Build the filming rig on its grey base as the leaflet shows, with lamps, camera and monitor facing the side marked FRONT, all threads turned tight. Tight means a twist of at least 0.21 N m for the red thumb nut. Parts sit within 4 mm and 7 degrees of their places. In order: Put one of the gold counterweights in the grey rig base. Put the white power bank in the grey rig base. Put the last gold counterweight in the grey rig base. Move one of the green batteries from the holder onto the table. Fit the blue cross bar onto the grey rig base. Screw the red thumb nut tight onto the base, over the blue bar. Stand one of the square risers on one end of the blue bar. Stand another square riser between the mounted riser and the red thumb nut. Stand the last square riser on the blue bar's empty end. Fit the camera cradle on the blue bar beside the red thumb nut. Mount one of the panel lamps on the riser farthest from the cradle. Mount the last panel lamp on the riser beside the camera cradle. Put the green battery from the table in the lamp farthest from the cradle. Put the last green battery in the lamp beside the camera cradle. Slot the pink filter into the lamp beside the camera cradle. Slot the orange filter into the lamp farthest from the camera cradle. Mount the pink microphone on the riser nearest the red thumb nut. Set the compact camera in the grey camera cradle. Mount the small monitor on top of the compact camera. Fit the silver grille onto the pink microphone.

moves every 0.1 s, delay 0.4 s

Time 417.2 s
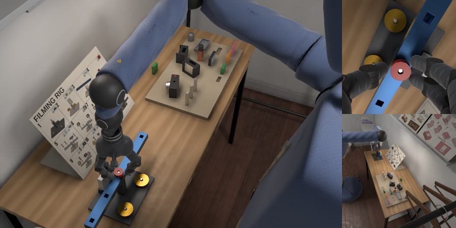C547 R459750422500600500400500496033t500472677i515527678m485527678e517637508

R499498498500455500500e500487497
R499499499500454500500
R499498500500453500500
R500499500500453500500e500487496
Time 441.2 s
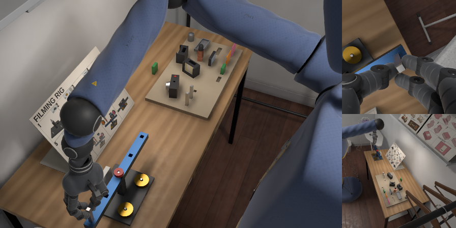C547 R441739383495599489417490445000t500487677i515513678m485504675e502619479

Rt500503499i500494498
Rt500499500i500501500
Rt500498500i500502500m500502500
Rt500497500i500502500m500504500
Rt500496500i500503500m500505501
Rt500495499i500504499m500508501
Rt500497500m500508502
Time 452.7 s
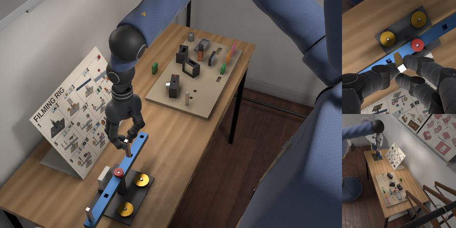C547 R463724429497600492416493447000t500489676i515514679m485505675e534606514

R482516464e473515475
R490518478t500508497i500487495m500499500
R496515491
R500508498
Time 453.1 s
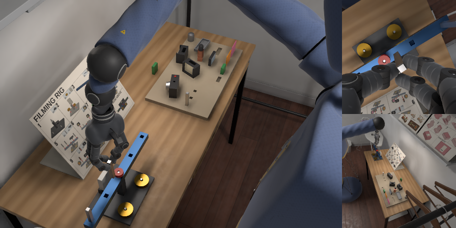C547 R451727408497600491416493446000t500489676i515514679m485505675e519607499

hold
hold
hold
hold
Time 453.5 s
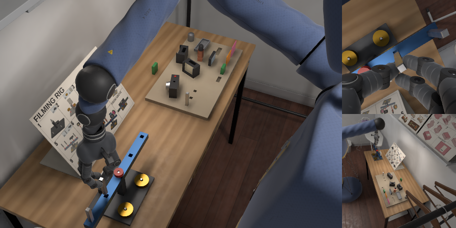C547 R449732404497600491416493446000t500489677i515514679m485505676e514612494

R501500499500501501500
R502500500499502502500
R502502500
R501503499
R500504498
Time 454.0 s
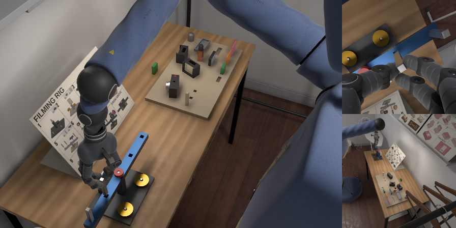C547 R449732404496600491416492446000t500489677i515514679m485505676e514612495

R500504498
R500504498
R500504499
R500504499500499500500
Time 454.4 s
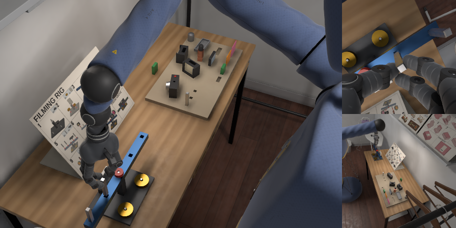C547 R450733404495599490415490448000t500489677i515514679m485505676e514614497

R500504499500498500500
R500504499500498500500
R500504499
R500504498500499500500
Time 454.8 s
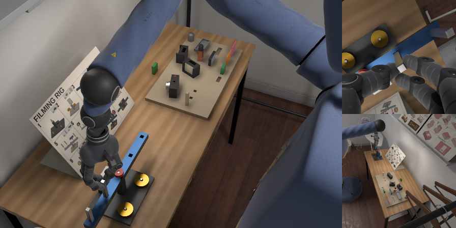C547 R450736404495599490416490447000t500489677i515514679m485505676e514615497

R500503498500498500500
R500503499
R501504499
hold
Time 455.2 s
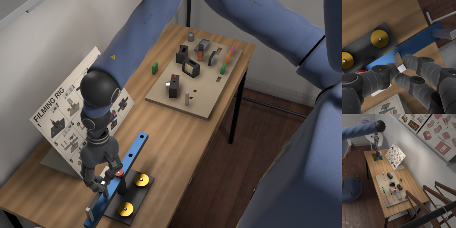C547 R450738404495599490417490445000t500489677i515514679m485505676e513617497

R500499499
hold
hold
hold
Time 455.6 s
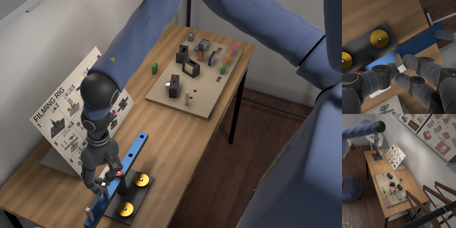C547 R450739404495599489418490444000t500489676i515514679m485505676e513618497

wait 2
Rt500506498i500489496
Rt500502499i500496499
Rt500499500i500501500m500501500
Rt500498500i500502500m500502500
Rt500497500i500503500m500504500
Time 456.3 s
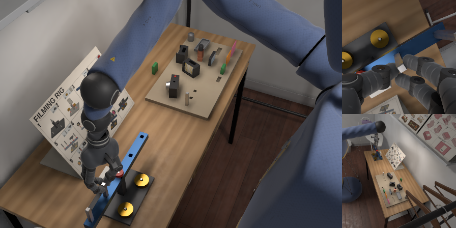C547 R450739405495599489418490444000t500489677i515514679m485505676e513618497

Rt500496500i500504500m500505501
Rt500494499i500504499m500508501
Rt500495500i500501499m500508502
Rt500497500i500499499m500507502
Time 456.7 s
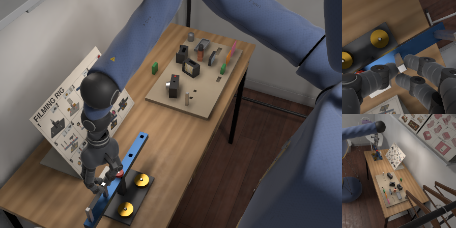C547 R450739405495599489418490444002t500487677i515517679m485506675e513618497

hold
Ri500498500
hold
Ri500499500m500501500
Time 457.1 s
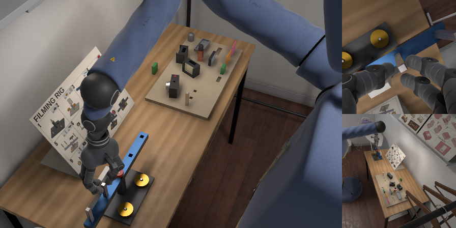C547 R450739405495599489418490444013t500481677i515519678m485515677e513618497

hold
hold
hold
hold
R501500498
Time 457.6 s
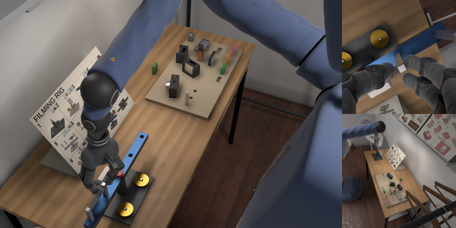C547 R450739405495599489418490444014t500481677i515518678m485517678e513618497

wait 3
R500492499
R501483500t500499500i500501500m500501500
R504473506
R509468515
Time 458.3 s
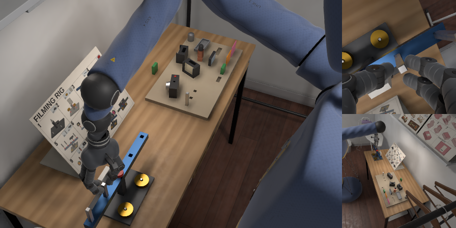C547 R450739404495599489418490444014t500481677i515518678m485517678e513618497

R517477528m500501500e525484522
R522491540e531491531
R525501545
R525506545501501499500
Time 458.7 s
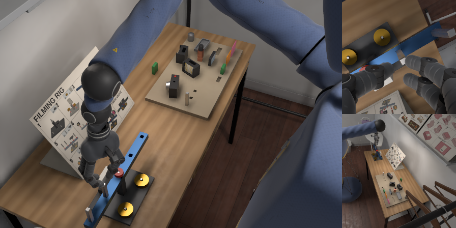C547 R452729408495599489418490444015t500480677i515518678m485518678e518612500

R524508544e533505533
R524508543501501499500e535505532
R525508543e537506531
R525509544e538507530
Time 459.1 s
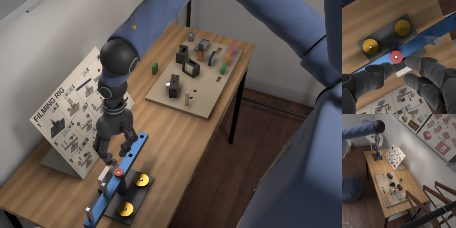C547 R463729430495599490417490445016t500480677i515519678m485518678e533610515

R525509543501501499500e538507528
R524508543e538507526
R524508543e540507525
R524508544500501500500e542507523
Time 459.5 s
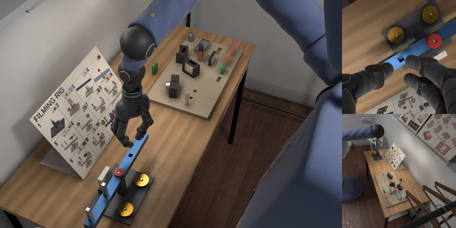C547 R473733447495599490417490445016t500480677i515519678m485519678e549612529

R525509544e543508521
R525508544501501499500
R524508544
R524508543501501499500e541508516
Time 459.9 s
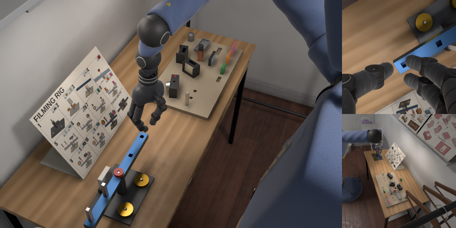C547 R484737468495599490416491447016t500480677i515519678m485519678e567615540

R525509543e541507514
R524508544501501500500e541508512
R524508544e540508510
R524508544501501500500
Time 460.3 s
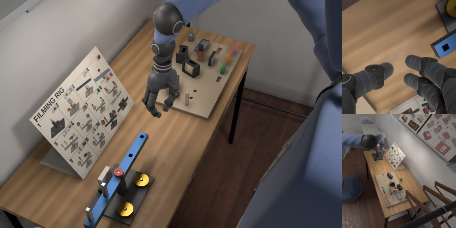C547 R495741488496599490415491448016t500480677i515519678m485519678e586619548

R524508544501501500500
R524509543501501499500
R522510541e530508504
R520510536e526507503
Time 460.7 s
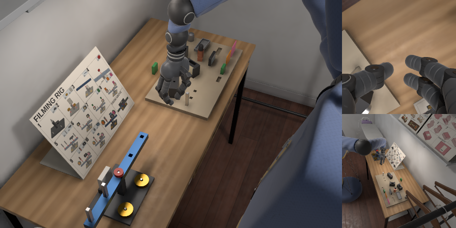C547 R506745508495599491415491449016t500480677i515519678m485519678e604622552

R514509525e517507502
R508509514
R503505505
R501500500
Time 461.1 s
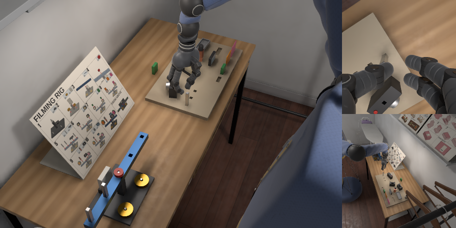C547 R516750527496599491414492449016t500480677i515519678m485519678e619626555

hold
hold
hold
hold
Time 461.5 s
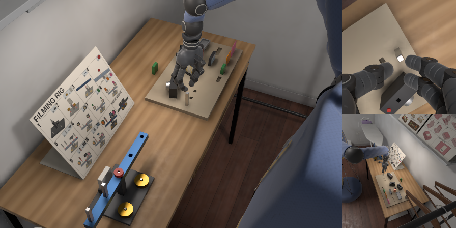C547 R518753531496600491414492449016t500480677i515519678m485519678e621627555

R500498498
hold
hold
R500498499
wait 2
R500503498
R499509497501501500500
R499517497
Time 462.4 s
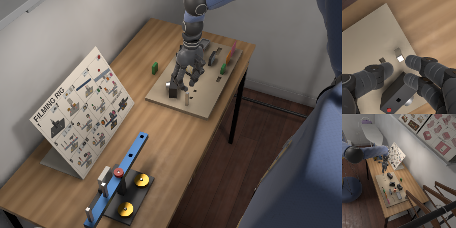C547 R518753531496600491414492449016t500480677i515519678m485519678e621627555

R499522497
R500519497
R500512497
hold
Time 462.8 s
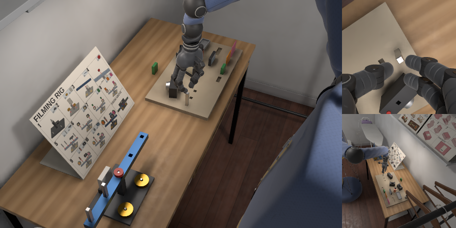C547 R518758531496600492414493450016t500480677i515519678m485519678e619630555

hold
hold
R500499499t500504500i500495500m500496500
Rt500505500i500494500m500495500
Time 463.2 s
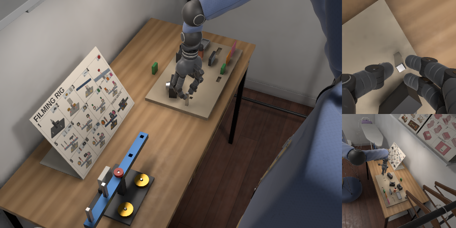C547 R517764530496600492414493450016t500480677i515519678m485519678e618633556

Rt500505500i500494500m500495500
Rt500505500i500494500m500495500
Rt500501500i500499500m500495500
Ri500499499m500495500
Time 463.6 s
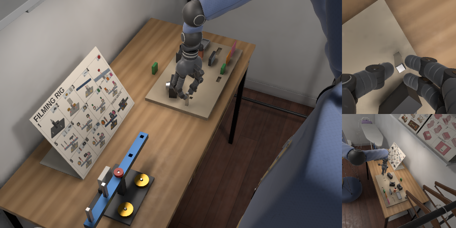C547 R517764530496600492414493450010t500483677i515515679m485516678e618633556

Rm500495500
Rt500505498i500494498m500498499
Rt500509497i500491498m500497498
Rt500511496i500490497m500496497
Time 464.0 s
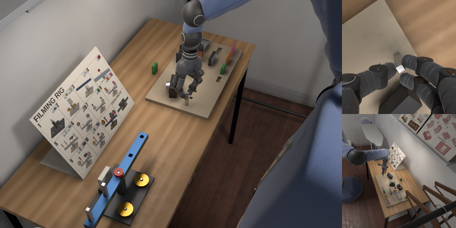C547 R517764530496600492414493450004t500485677i515514679m485510678e618633556

Ri500490496
Rt500509496i500489495
hold
Ri500488496m500499500
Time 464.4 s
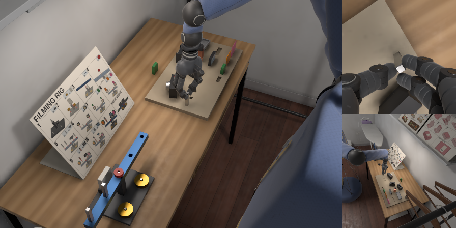C547 R517764530496600492414493450000t500487676i515513679m485506676e618633556

hold
R500497498
R500493498
R500488498e501494499
R498483496e501491499
R495478491e497490498
R487477479e486490497
